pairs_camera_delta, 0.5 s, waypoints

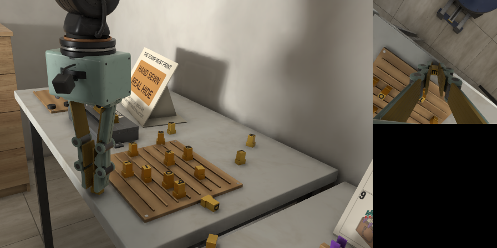R -176 101 646, -6 93 36, -91 -20 37, 15. Camera 369, 6 -93 -36

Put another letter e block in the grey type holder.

position x=+3 y=-50 z=-9 grip=-15
